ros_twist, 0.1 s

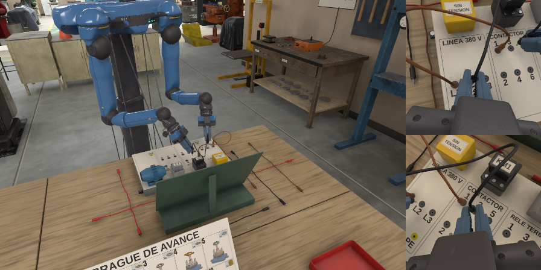R 465 -34 102, 56 23 -79, 38 -93 0, 10. L 464 100 104, 45 -42 -79, -68 -74 0, 10. Base. Camera 1287 -768 846, -60 61 -51, 72 69 -2

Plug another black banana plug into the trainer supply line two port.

right_twist: {linear: {x: 0.000, y: 0.000, z: 0.000}, angular: {x: 0.00, y: 0.00, z: 0.00}}
right_gripper: {position: 0.000}
left_twist: {linear: {x: 0.000, y: 0.000, z: 0.000}, angular: {x: 0.00, y: 0.00, z: 0.00}}
left_gripper: {position: 0.000}
cmd_vel: {linear: {x: 0.000, y: 0.000}, angular: {z: 0.00}}
